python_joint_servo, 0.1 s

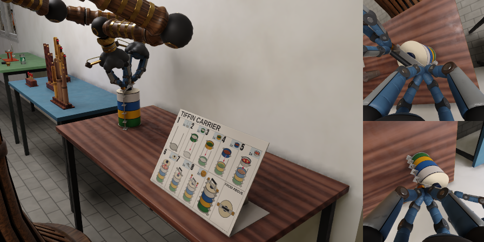R joints 38 65 -106 124 36 -86 79, 589 -17 228, 42 9 -90, 89 17 43, 0, tips 0 -8 177, 10 1 179, -1 11 180, -11 1 179. L joints 16 70 -85 58 92 -98 -36, 710 45 223, -43 -9 -90, -20 98 0, 10, tips 0 17 178, 9 1 178, 0 -13 178, -7 2 175. Torso joints 402. Base. Camera -442 -1136 581, 75 57 -34, 60 -80 0
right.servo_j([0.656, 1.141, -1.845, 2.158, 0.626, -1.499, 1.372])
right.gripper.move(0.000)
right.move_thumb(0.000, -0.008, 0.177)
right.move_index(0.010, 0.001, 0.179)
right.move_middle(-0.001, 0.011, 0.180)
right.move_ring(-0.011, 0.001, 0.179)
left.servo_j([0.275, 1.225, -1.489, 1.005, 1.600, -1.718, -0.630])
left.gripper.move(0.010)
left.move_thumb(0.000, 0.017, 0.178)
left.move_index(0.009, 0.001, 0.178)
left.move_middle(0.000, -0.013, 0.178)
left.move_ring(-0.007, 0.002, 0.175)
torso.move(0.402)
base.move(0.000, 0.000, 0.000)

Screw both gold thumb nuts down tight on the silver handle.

right.servo_j([0.570, 1.094, -1.806, 2.113, 0.589, -1.670, 1.632])
right.move_thumb(0.000, 0.001, 0.172)
right.move_index(-0.010, 0.000, 0.168)
right.move_middle(0.000, -0.009, 0.167)
right.move_ring(0.009, 0.001, 0.167)
left.servo_j([0.197, 1.254, -1.533, 0.944, 1.567, -1.771, -0.887])
left.gripper.move(0.000)
left.move_thumb(0.000, 0.015, 0.177)
left.move_index(0.005, -0.001, 0.176)
left.move_middle(0.000, -0.009, 0.176)
left.move_ring(-0.009, 0.000, 0.177)
